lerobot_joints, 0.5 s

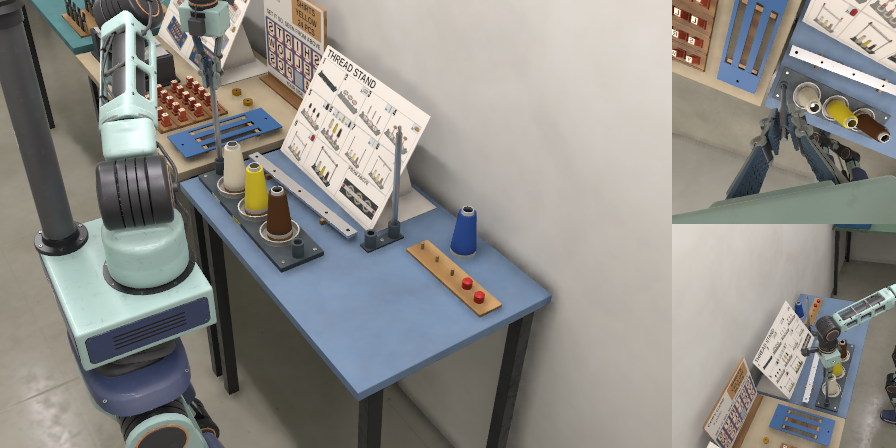R joints -74 61 -39 47 34 80 4, 371 574 274, 0 0 -100, 67 -74 0, 13. Torso joints 436. Base. Camera -187 -1024 1151, 38 69 -62, 87 -49 0
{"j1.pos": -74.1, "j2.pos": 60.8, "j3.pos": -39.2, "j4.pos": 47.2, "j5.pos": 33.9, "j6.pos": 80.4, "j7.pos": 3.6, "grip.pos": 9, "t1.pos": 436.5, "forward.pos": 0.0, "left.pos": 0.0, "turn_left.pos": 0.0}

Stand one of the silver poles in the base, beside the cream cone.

{"j1.pos": -74.3, "j2.pos": 61.3, "j3.pos": -38.8, "j4.pos": 48.5, "j5.pos": 34.0, "j6.pos": 78.7, "j7.pos": 3.3, "grip.pos": 0, "t1.pos": 436.5, "forward.pos": 0.0, "left.pos": -0.1, "turn_left.pos": 0.0}
